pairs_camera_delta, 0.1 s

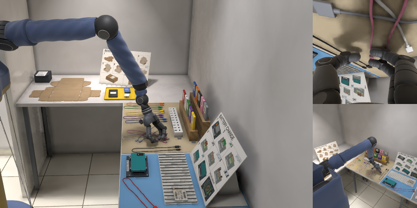R 17 217 1927, 38 92 5, 59 -28 75, 21, tips 0 -22 158, 15 21 160, -15 20 160. Base. Camera 1012, 3 -91 -42

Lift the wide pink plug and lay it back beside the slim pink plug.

position x=+0 y=+4 z=-2 rotation rx=-0.2 ry=-0.2 rz=+0.1 grip=+1 thumb thumb_x=+0 thumb_y=+0 thumb_z=+0 index index_x=+0 index_y=+2 index_z=+3 middle middle_x=+0 middle_y=+0 middle_z=+0 | base forward=+0 left=+0 turn_left=+0.0
